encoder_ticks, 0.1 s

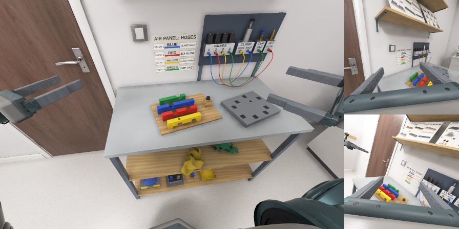R joints -16 40 75 142 -72 71 -23, 371 -435 352, 88 47 -7, 48 -85 22, 128. L joints 29 30 5 132 -109 68 6, 600 188 334, 68 -73 -7, -71 -68 18, 128. Torso joints 652. Base. Camera 130 -24 579, 67 -20 -71, -29 -96 0
1866,2503,2904,3659,1226,2853,1788,128,2377,2388,2110,3551,809,2823,2116,128,652,0,0,2048

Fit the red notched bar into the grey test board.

1877,2505,2879,3653,1224,2847,1810,128,2378,2389,2110,3551,809,2823,2116,128,651,0,0,2048
